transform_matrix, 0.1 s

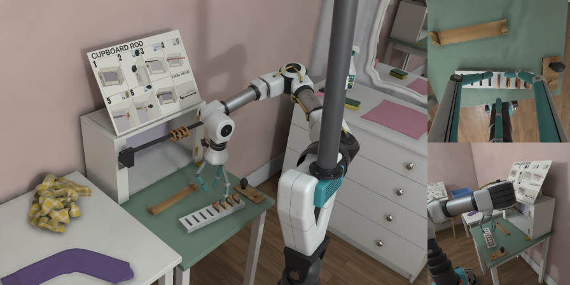R 449 -105 96, 5 -1 -100, -70 -72 -3, 58, tips 0 -22 200, 19 11 200, -54 31 200. Base. Camera -282 939 1133, 49 -68 -54, -79 -61 7
matrix: 0.715 -0.698 0.048 0.449 -0.698 -0.716 -0.010 -0.105 0.041 -0.026 -0.999 0.096; gripper: 0.058; thumb: 0.000 -0.022 0.200; index: 0.019 0.011 0.200; middle: -0.054 0.031 0.200
base: 0.000 0.000 0.000

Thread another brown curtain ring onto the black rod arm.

matrix: 0.710 -0.704 0.003 0.439 -0.704 -0.710 -0.004 -0.103 0.005 0.001 -1.000 0.076; gripper: 0.059
